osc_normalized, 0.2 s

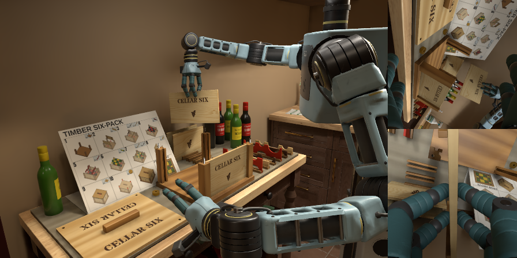R 537 -289 346, -6 16 -99, 24 96 14, 1, tips 19 -8 130, 19 9 131, -19 9 131, -19 -8 131. L 391 332 172, 61 -73 -32, 49 3 87, 112, tips 19 66 131, 19 -66 131, -19 -66 131, -19 66 131. Base. Camera 222 889 533, 25 -93 -27, -97 -25 -3

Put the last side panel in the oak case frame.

[0.007, 0.108, 0.016, -0.018, 0.064, -0.434, 1.00, 0.000, -0.009, 0.007, 0.000, 0.000, 0.000, 0.000, 0.000, 0.000, 0.000, 0.001, -0.007, 0.000, 0.000, 0.000, 0.000, 0.000, 0.000, -1.00, 0.000, 0.000, 0.000, 0.000, 0.000, 0.000, 0.000, 0.000, 0.000, 0.000, 0.000, 0.000, 0.000, 0.000, 0.000]
